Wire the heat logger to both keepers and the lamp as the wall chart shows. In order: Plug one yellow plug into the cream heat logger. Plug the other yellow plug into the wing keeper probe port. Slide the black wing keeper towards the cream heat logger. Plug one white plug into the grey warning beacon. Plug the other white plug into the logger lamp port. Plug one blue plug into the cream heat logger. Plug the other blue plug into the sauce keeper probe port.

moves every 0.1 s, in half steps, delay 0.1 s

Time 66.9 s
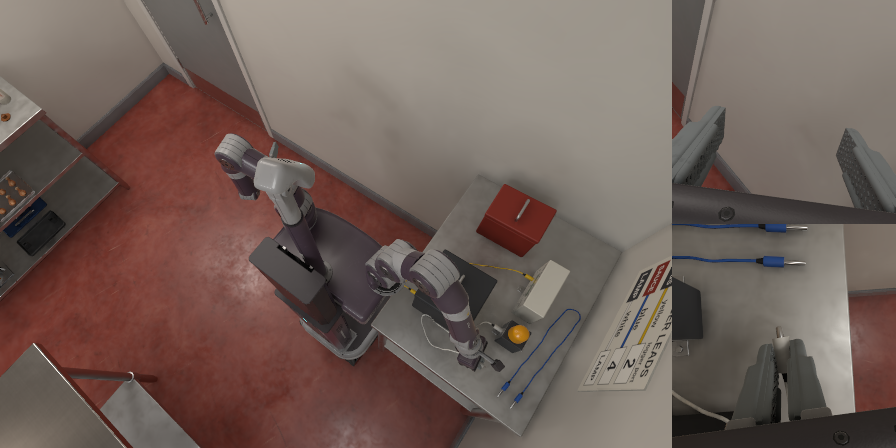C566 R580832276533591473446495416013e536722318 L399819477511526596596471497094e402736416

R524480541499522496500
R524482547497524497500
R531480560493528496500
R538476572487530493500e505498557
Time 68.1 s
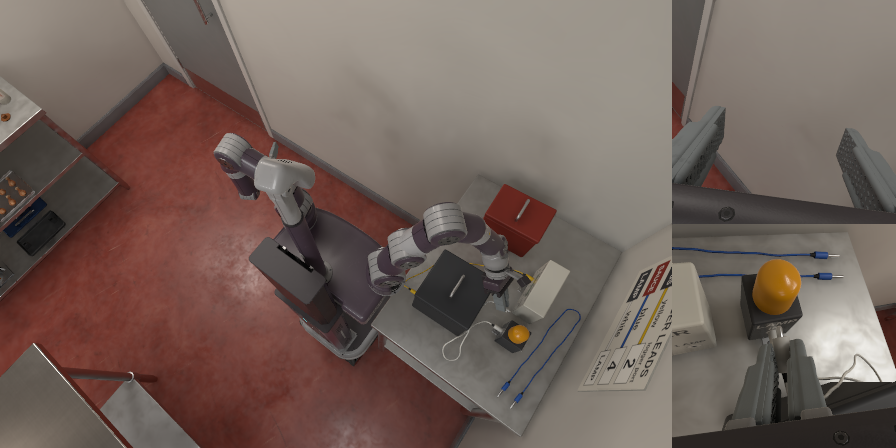C566 R602818320523575438440460431013e547723350 L399819477511526596596471497094e401736416

R543532575482488513500
R539568560487494507500
R531592537
R523600517
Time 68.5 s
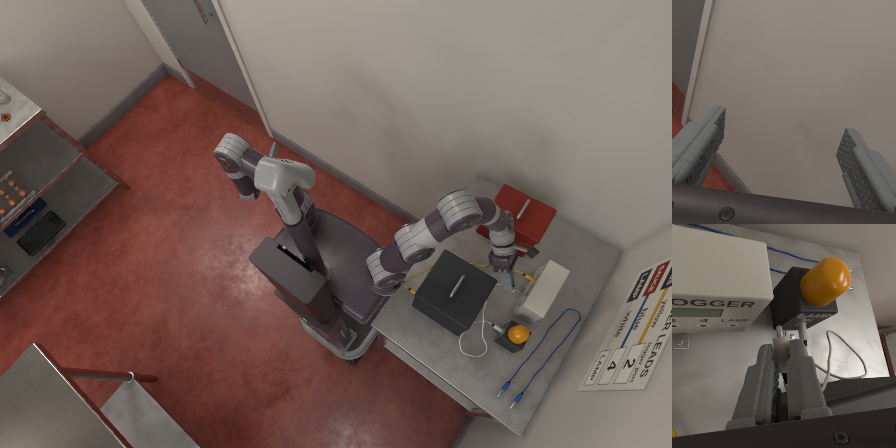C566 R611826334520569430449447433013e561734362 L399819477511526596596471497094e401736416

R514592503501500499500
R509580494
R506562489
R503546489
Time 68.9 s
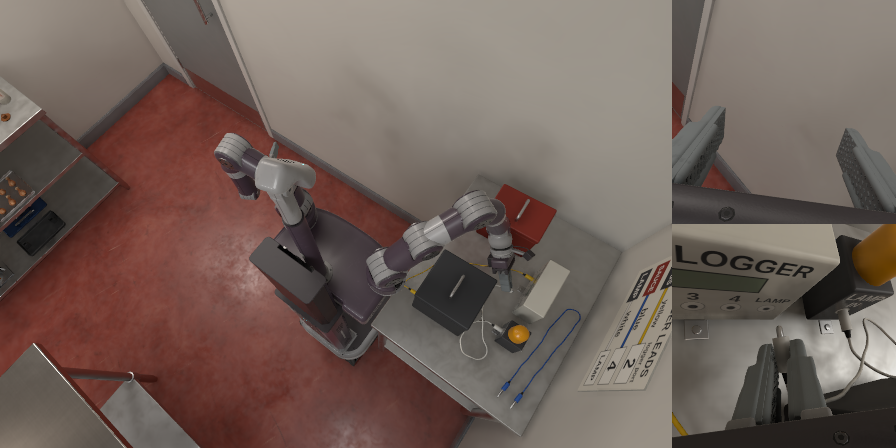C566 R613843335520568430448446433013e569744365 L399819477511526596596471497094e401736416

R500524492
hold
hold
hold
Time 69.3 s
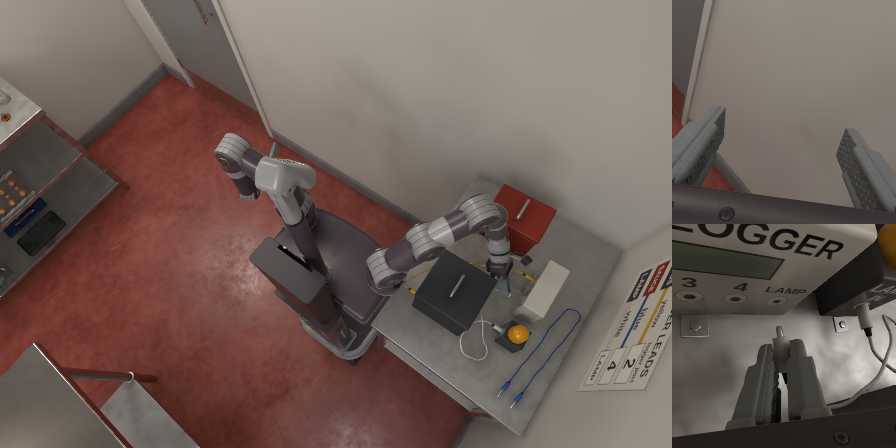C566 R614849334521569430448447433013e573748365 L399819477511526596596471497094e401736416

hold
hold
R499498499
R497498497
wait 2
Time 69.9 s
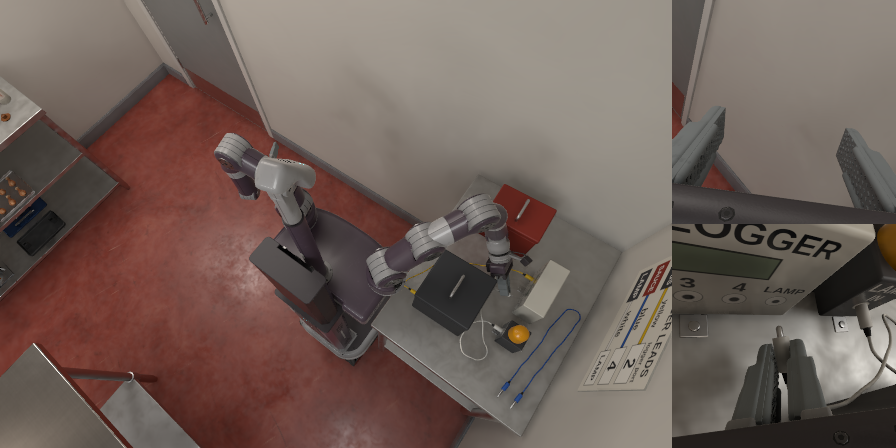C566 R614849334521569430448447433013e572748364 L399819477511526596596471497094e401736416

hold
R503502494503504506500
R506506492507508513500
R509506492513512516500
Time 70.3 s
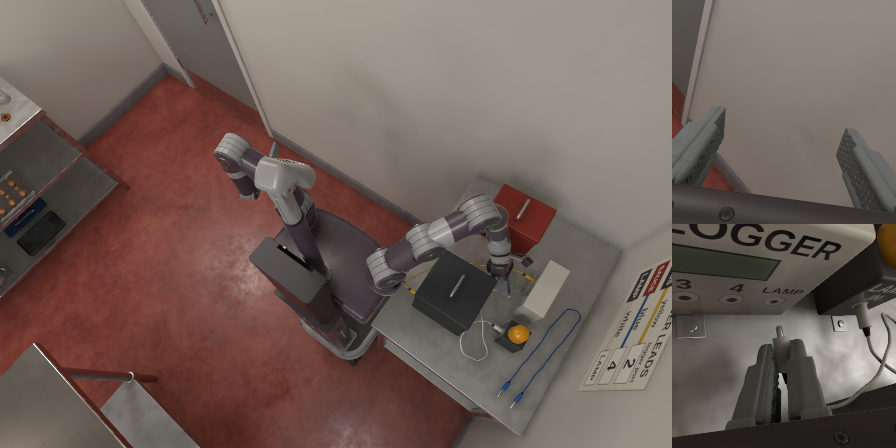C566 R614849333517570431448447433013e573748364 L399819477511526596596471497094e401736416

R509504492514514517500
R509504489511512514500
R510506487510508510500
R511504489
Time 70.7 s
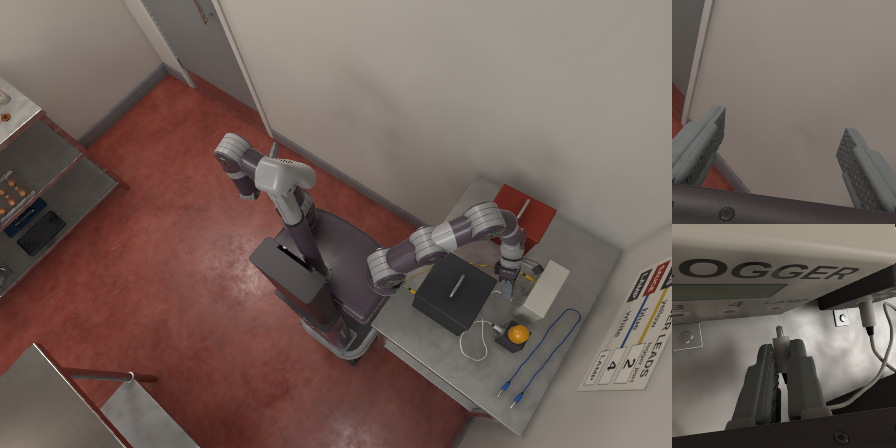C566 R616851331503577436449446433013e576750360 L399819477511526596596471497094e401736416

R510502490501502501500
R507500493
R504498496
R501498496
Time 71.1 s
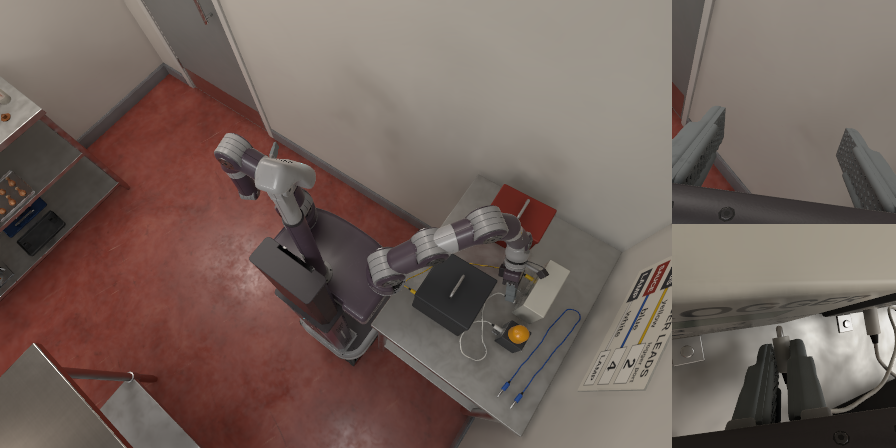C566 R618851329501578437448447433013e577751357 L399819477511526596596471497094e401736416

R501498496
R504498496
R507498493
R510500490
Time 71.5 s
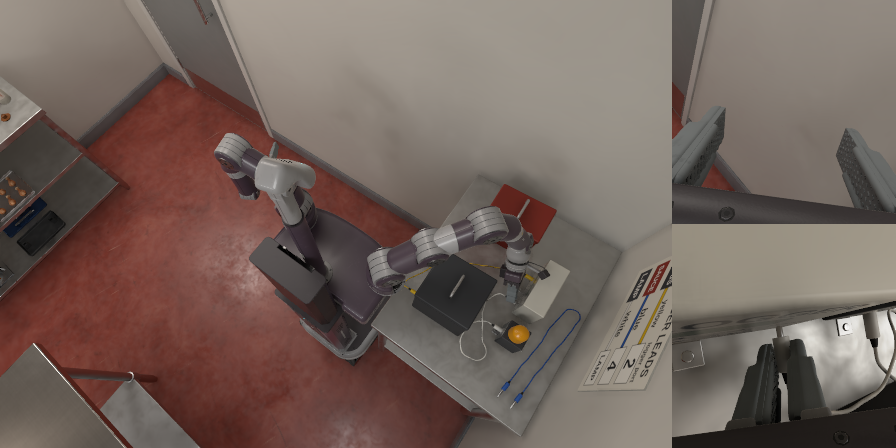C566 R619851329501578437448447433013e578752357 L399819477511526596596471497094e401736416

R514500489
R517500486
R520500483
R518500485
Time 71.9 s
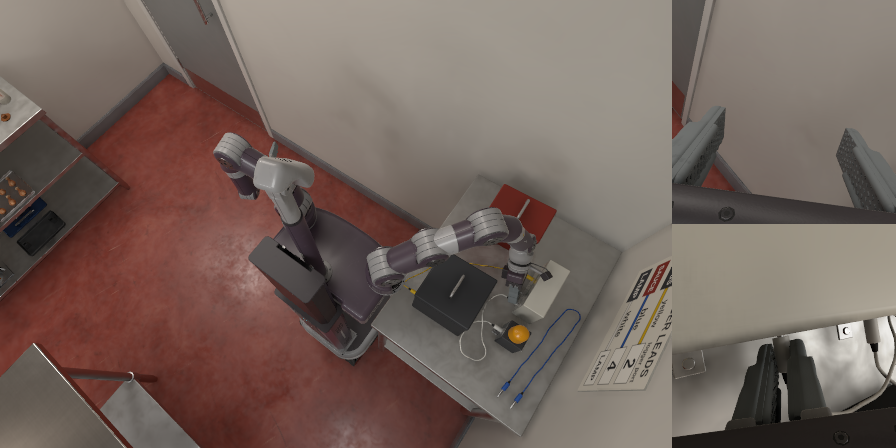C566 R620851327500578438449447433013e579753356 L399819477511526596596471497094e401736416

hold
hold
hold
R506500494
R501500499
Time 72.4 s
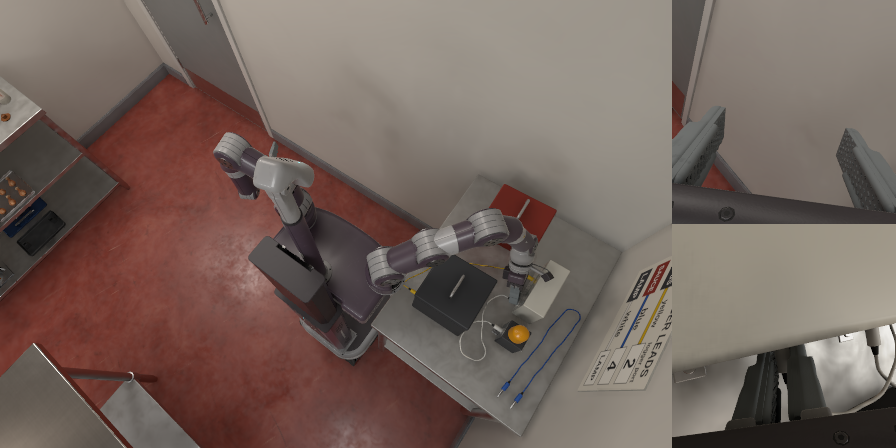C566 R620851327500578438448447433013e579753355 L399819477511526596596471497094e401736416

R499500501
R497500500
R497500500
hold
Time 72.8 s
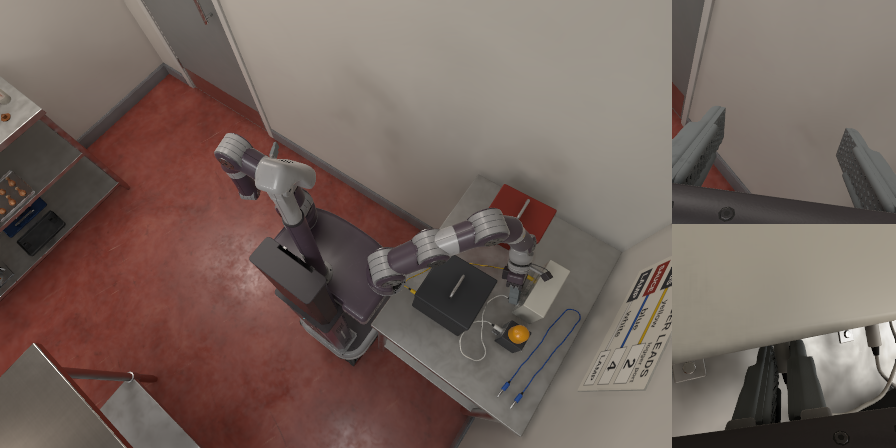C566 R620851327502578437448447433013e578752356 L399819477511526596596471497094e402736416

hold
R499500499
R500500500500500500510
hold
R500500500
hold
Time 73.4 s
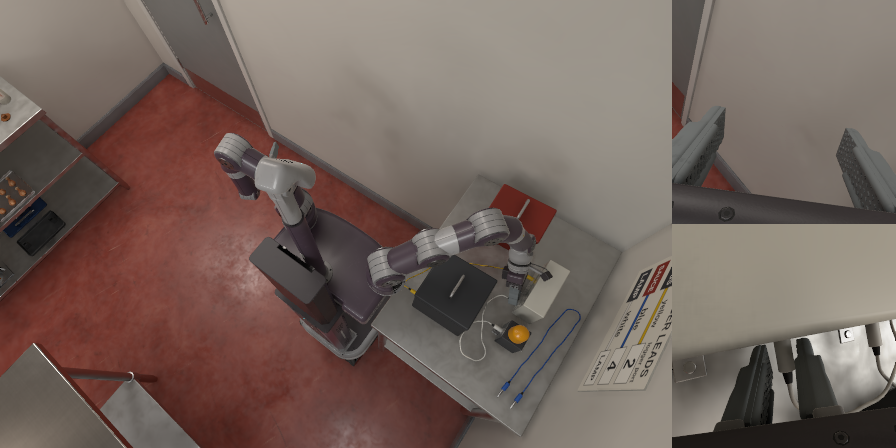C566 R620852327502578437448447433023e578753356 L399819477511526596596471497094e401736416

hold
R500490503504500499500
R501482510507500496500
R501470516514500489500
R501458516520500483500
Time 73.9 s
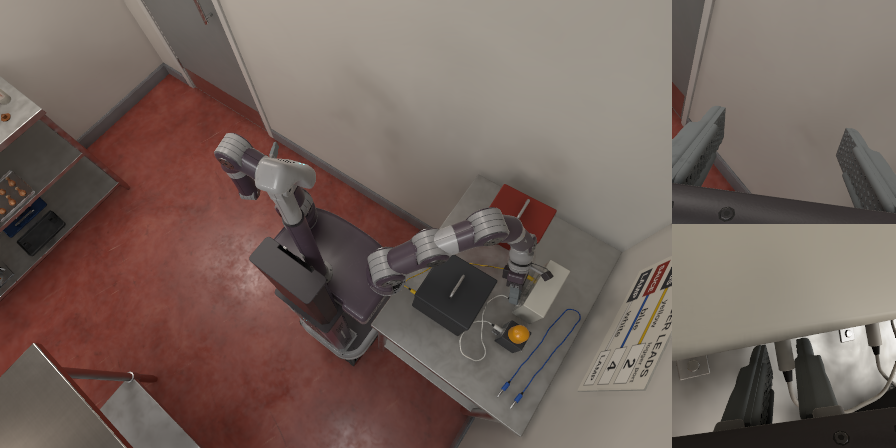C566 R621849329503580440447450431023e576748356 L399819477510526596596471497094e401736416

R499444510526500480500
R497440506528502480500
R499458501518502487500
R500482500507500496500
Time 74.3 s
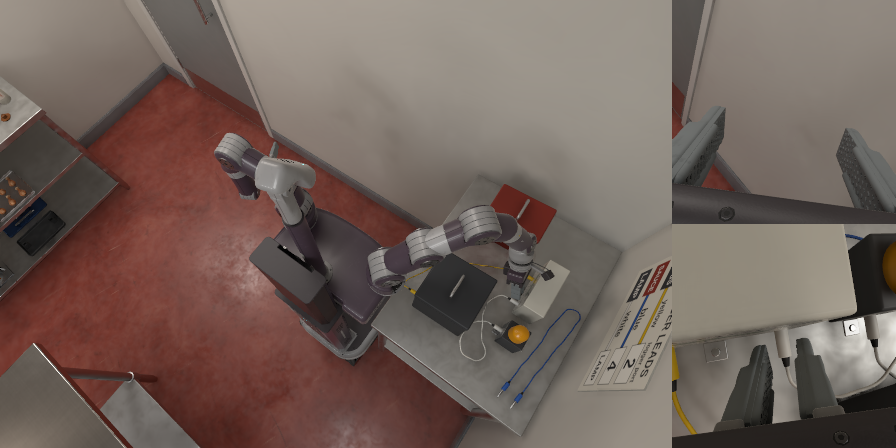C566 R621838331515588455442471424023e566736351 L399819477510526596596471497094e401736416

hold
hold
hold
hold
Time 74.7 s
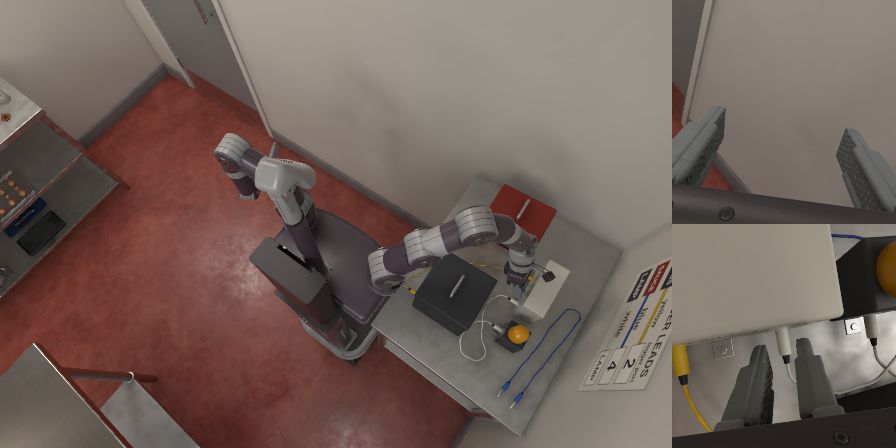C566 R621838331515588456442472424023e566736351 L399819477511526596596471497094e401736416

R497452494
R499410490503506497503
R500408489518530485500
R503434489535560473500
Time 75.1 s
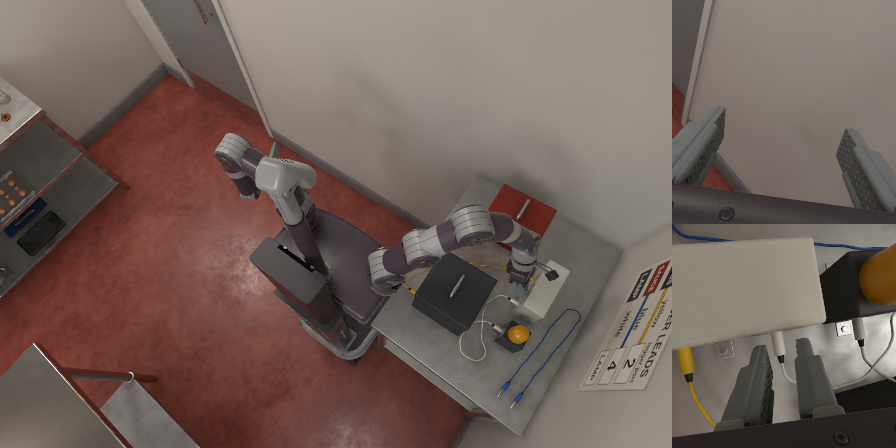C566 R621827330516589457438475425026e559729348 L399819477510526596596471497094e401736416

R509454489547578468500
R516466493550584465500
R520470494550588465500
R523472494548588466500
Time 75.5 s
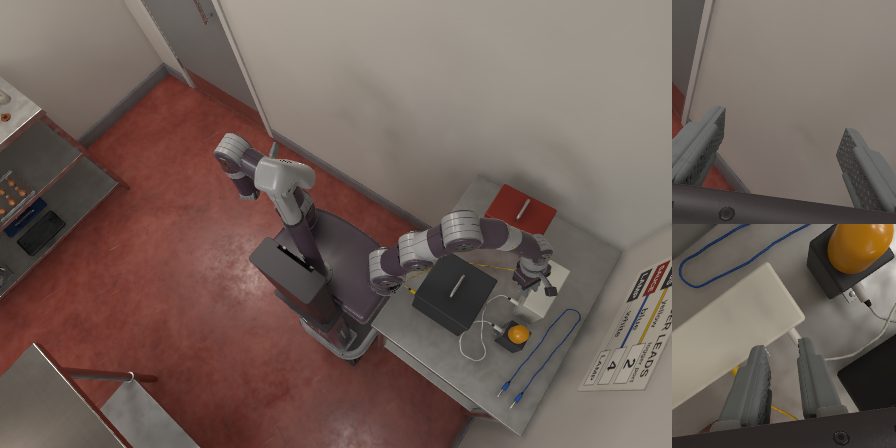C566 R622818328519595476409508460026e554726343 L399819477511526596596471497094e401736416

R525474494548588469500
R528478492548588469503
R530478487548588472500
R531478483548588472500
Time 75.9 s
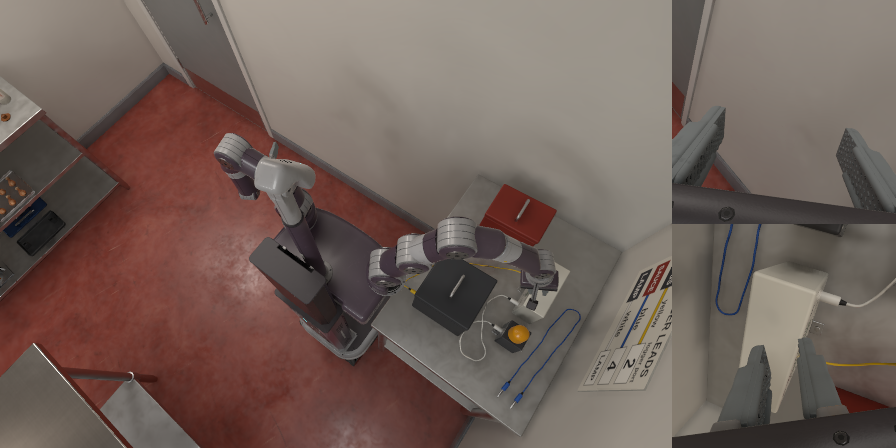C566 R628813327532595494410532529029e551724338 L399819477511526596596471497094e401736416

R531480480548588472500
R530484476548588472500
R531486472550586471500
R530488468551586472503
